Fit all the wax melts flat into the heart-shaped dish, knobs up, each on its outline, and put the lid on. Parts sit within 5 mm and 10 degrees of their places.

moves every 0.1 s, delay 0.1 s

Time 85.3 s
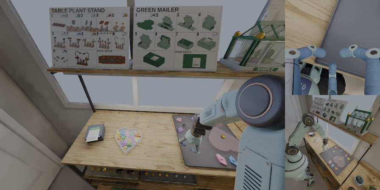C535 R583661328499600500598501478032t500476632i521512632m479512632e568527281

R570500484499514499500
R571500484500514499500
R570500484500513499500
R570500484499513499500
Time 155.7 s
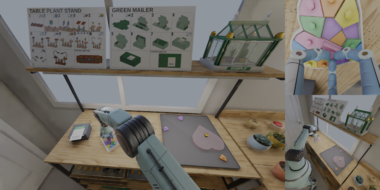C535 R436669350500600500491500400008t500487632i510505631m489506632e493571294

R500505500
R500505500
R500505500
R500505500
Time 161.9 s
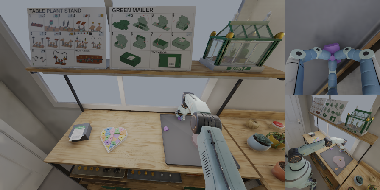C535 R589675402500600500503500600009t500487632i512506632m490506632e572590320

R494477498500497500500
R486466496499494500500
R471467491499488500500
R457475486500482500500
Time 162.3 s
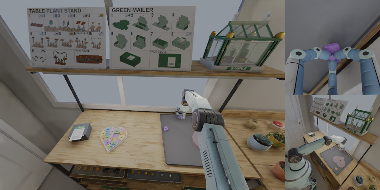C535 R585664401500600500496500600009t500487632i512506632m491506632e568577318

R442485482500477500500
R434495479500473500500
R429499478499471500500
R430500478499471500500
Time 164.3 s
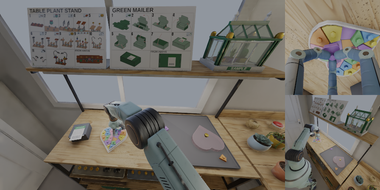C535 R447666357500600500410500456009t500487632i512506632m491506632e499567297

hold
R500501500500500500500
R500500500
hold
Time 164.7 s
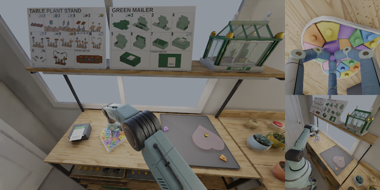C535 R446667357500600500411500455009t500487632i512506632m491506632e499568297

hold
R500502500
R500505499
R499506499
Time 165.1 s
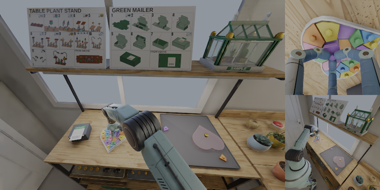C535 R446668356500600500411500455009t500487632i512506632m491506632e499568297

R499505499
R500505500
R500505500
R500505500
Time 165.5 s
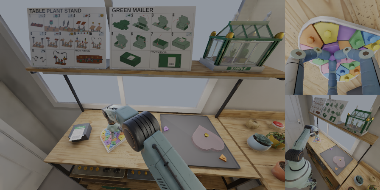C535 R446671356500600500411500455009t500487632i512506632m491506632e498570298

R500505500
R500506500
R500506500
R500506500
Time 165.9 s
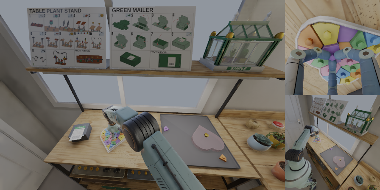C535 R446673356500600500411500455009t500487632i512506632m491506632e498571298

R500505500
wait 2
Rt500504498i494496496m506497496
R500500500t500501500i498499499m502499499
Rt500499500i501500500m499500500
R500499500t500497500i503502500m497502500
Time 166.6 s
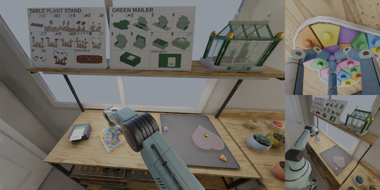C535 R446674356500600500411500455010t500486632i512506632m490506632e498572298

R500495500t500495500i504503500m496502500
R501489500t500489501i509506500m489506500
R506478499500502500500t500492500i507504500m491505500
R513471497500504500500t500496500
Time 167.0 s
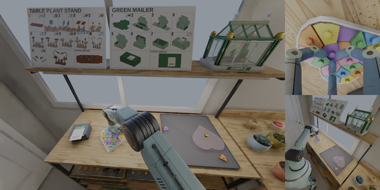C535 R447669356500600500410500456029t500476633i520511632m481511632e499568297

R528474493500508500500
R544483490499512500500
R557491488499515500500
R565497486500518500500
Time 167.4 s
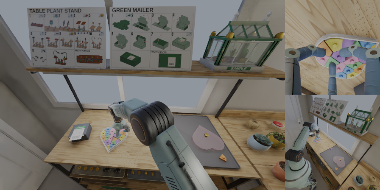C535 R465661352500600500404500472032t500476633i521512632m479512632e510551294

R569500484500519499500
R568500484499518499500
R569500484499519499500
R569500484500519499500
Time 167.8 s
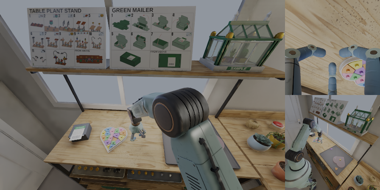C535 R495661346500600500400500500032t500476633i521512632m479512632e526538290

R568500484500519500500
R569500484499519500500
R569500485499519499500
R569500485499519499500
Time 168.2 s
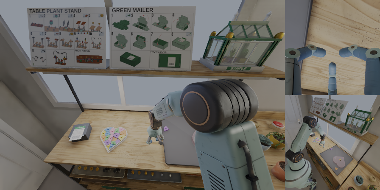C535 R525661339499600500404499529032t500476633i521512632m479512632e541530286

R569500484500519499500
R570500484500519499500
R570500484499519499500
R568500485499519499500
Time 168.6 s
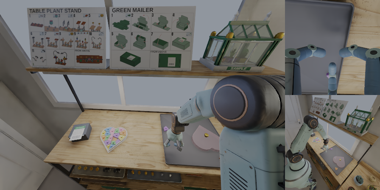C535 R556661332499600500417499555032t500476633i521512632m479512632e555526283

R569501485500519499500
R569501485500519499500
R570500486500519499500
R570500486499519499500
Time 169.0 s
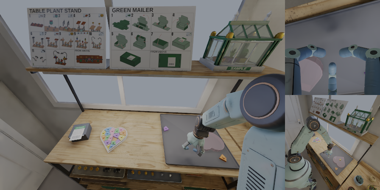C535 R586661326499600501436499577032t500476633i521512632m479512632e569526280

R570500485499519499500
R569500486500518499500
R568502486500518499500
R562506487499517499500
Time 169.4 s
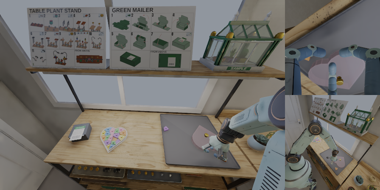C535 R616661319499600500460499592032t500476633i521512632m479512632e584529278

R549512490499513499500
R535516494500509499500
R519514497500505499500
R508509499500502499500
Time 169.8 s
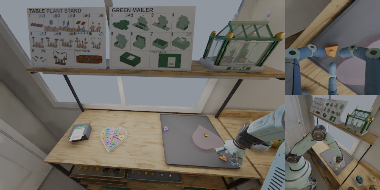C535 R632667316499600500474500597032t500476633i521512632m479512632e594535279

hold
R500501500500500499500
hold
hold
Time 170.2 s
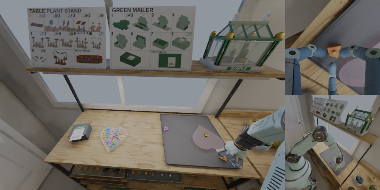C535 R633668316500600500475500597032t500476633i521512632m479512632e595536279

R501503503500499500500t500506500i496498501m504498501
R501507505500498500500
R501512504500498500500i496498500m504498500
R501514503500498500500t500503500i495498500m505497500
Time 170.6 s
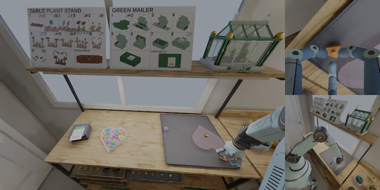C535 R633671317500600500473500596023t500481633i518510633m482510633e596538281

R501512502t500503500i495498500m505497500
R500508500t500503500i495498500m505497500
R500504500t500504500i495497500m505497500
Rt500504500i496497500m505497500
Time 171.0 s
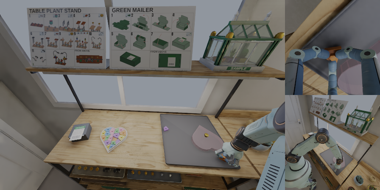C535 R633674318500600500472500596013t500485633i512508633m488507633e597540283

Rt500504500i500499500m500500499
Rt500500499i498499498m502499498
Rt500502497i494497496m506497496
Rt500505496i491495494m509495494
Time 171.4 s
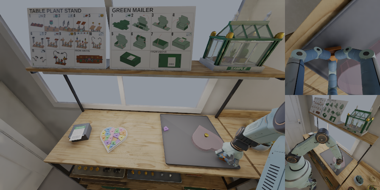C535 R633675318500600500472500596010t500487632i512507632m489506632e597540283

Ri491495494m509495494
hold
hold
R500496500
R499490500
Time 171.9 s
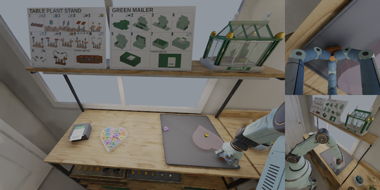C535 R633675318500600500472500596009t500487632i511506632m489505632e597540282

R494477501500501500500
R487466502500502500500
R472467505500504500500
R456476507500507500500
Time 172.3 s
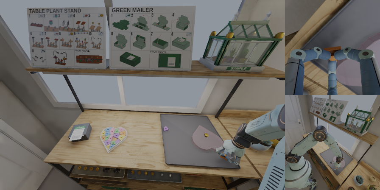C535 R629664318500600500474500597009t500487632i511506632m489505632e589532278

R443487510500509500500
R434495512500510500500
R431499513500511501500
R430500513500511501500
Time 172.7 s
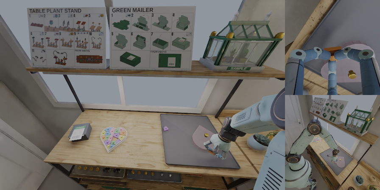C535 R603658323501600500488500599009t500487632i511506632m489505632e574526277

R430501512500510501500
R429501513500511501500
R429501513500511501500
R428500513500511501500
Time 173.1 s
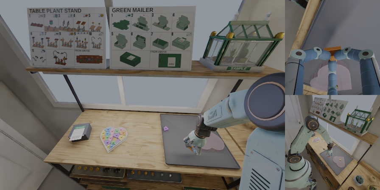C535 R572659328501600500504500600009t500487632i511506632m489505632e560524279

R430500512500511501500
R430501513500511501500
R430501513500511501500
R430500513501511501500
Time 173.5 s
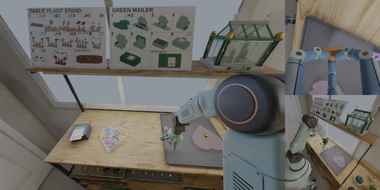C535 R541659333501600499521500598009t500487632i511506632m489505632e546526282

R430500513501511501500
R429501513500511501500
R428501514500510501500
R428501514500510501500
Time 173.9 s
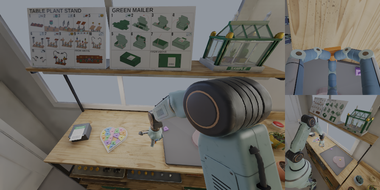C535 R511658338501600500537500593009t500487632i511506632m489505632e532531286

R429501514500511502500
R430501513501511502500
R430500513501511501500
R430501513500511500500
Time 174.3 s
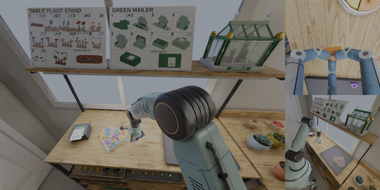C535 R479658343501600500551500586009t500487632i511506632m489505632e516541289

R432505513500510501500
R437510512501509501500
R450516510501508501500
R466520507500506501500
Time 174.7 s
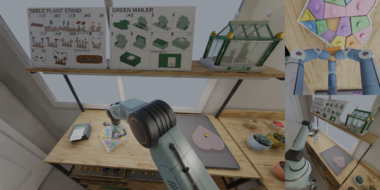C535 R451661348501600500564500577009t500487632i511506632m489505632e501558293

R481517504
R492510502
R499504501
hold
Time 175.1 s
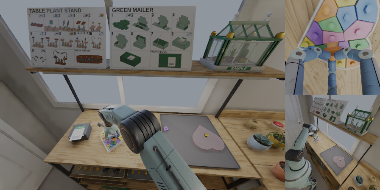C535 R444667349500600499566500575009t500487632i511506632m489505632e498564294

hold
R500500500
R499501500
R499502500
R499504499
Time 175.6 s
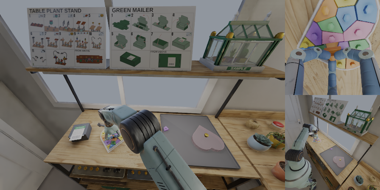C535 R444668349500600499566500575009t500487632i511506632m489505632e497564294

R499506499
R499506499
R500506500m509497495
R500505500
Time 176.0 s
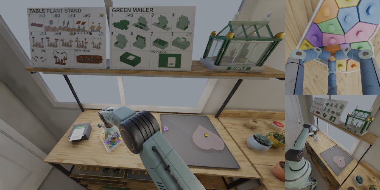C535 R443670349500600500566500575009t500487632i511506632m489505632e497566294

R500505500
R500505500
R500505500
R500505500
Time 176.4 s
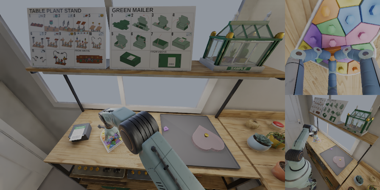C535 R443672349500600499566500575009t500487632i511506632m490506632e497567295

R500506500
R500506500
hold
hold
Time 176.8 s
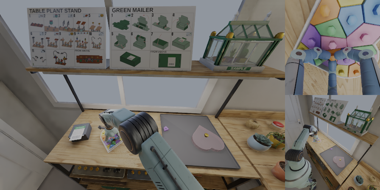C535 R443674349500600499566500575009t500487632i511506632m490506632e496568295

Rt500504497i494497496m507497496
R500500500t500501499i498499499m502499499
Rt500499500i501500500m499500500
R500499500t500497500i503502500m497502500
R500495500t500495500i504503500m496503500
R501489501t500489502i509506500m490506500
R506479501t500492500i507504500m492505500
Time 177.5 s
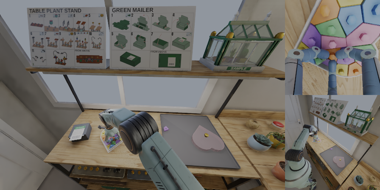C535 R443672349500600500566500575021t500480632i516509632m485509632e497567295

R513470503t500496500
R527473505500501500500
R542483508
R555492511500502500500
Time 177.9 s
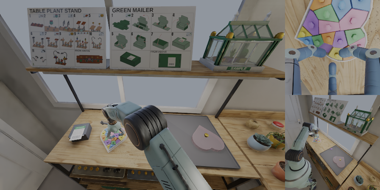C535 R455662351500600500567500574031t500476632i521512632m479512632e505556294

R563497513500502500500
R567500514500502499500
R567500514500503499500
R568500513
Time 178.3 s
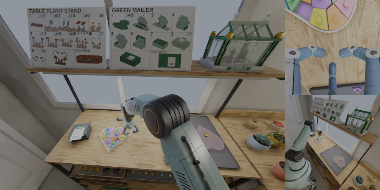C535 R483661357500600500570500572031t500476632i521512632m479512632e519547296

R568500513499502499500
R567500514499502499500
R566500514500503500500
R568500513
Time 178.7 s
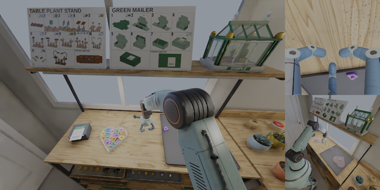C535 R513661364499600500572501569031t500476632i521512632m479512632e534544299

R566500513500502499500
R565502513500502499500
R559506512500502499500
R547512510500502499500
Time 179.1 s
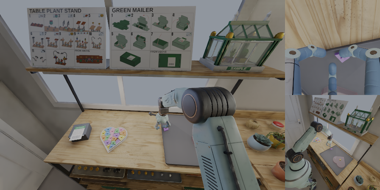C535 R540662369499600500574501567031t500476632i521512632m479512632e548545302

R533516507
R518513504
R507508501
R502504500
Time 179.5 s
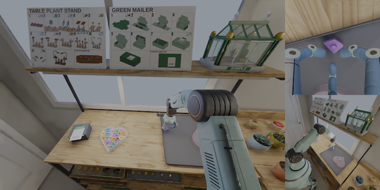C535 R550668371500600500575500566031t500476632i521512632m479512632e552548305

hold
hold
hold
R497501502t500505500i496498500m504498500
R494504503
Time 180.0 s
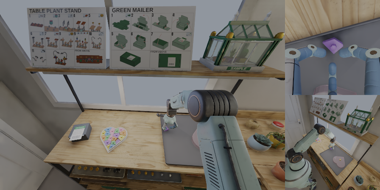C535 R550668372500600500575500566031t500477632i521512632m479512632e552549305

R494508503500499500500t500505500m504498500
R495510502t500503500i496498500m504498500
R497511501t500503500m504498500
R499512500t500503500i496498500m504497500
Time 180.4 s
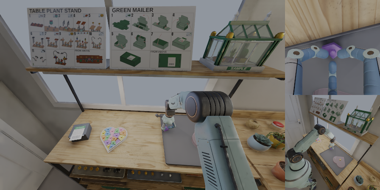C535 R548671373500600500574500567020t500482633i516509632m484510632e551552307

R500509500t500504500i496498500m504497500
Rt500504500i496498500m504497500
R500501500t500504500i496498500m504498500
Rt500504500i501500500m500501500
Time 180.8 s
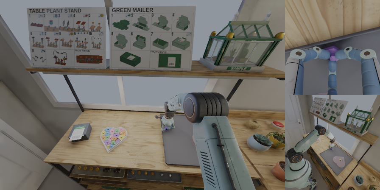C535 R548674373500600500574500567011t500487633i512507633m488507633e551553308

Rt500501499i497498498m503499498
Rt500503497i494496495m507496495
Rt500504496i490494493m510494493
Rt500505496i491495494m509495494
R500499500
